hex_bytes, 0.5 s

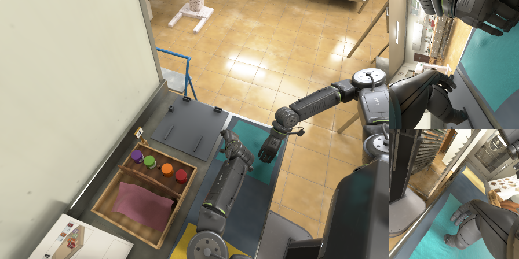R 299 831 364, 0 100 2, -50 2 -86, 28, tips 12 19 104, 18 60 105, 3 59 105, -11 60 102, -24 62 92. L 97 746 386, -44 87 23, -43 3 -90, 50, tips 13 -8 104, 18 -70 105, 3 -71 105, -11 -71 102, -23 -73 92. Base. Camera 857, -3 85 52, 100 3 0

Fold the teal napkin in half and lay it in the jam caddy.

8017F87B48268017FE8077FE7BC8007FF8248007FF8488017FF83F80180C8328018028037FB80080080060A800800800800800800800800800800800800800800800800800800
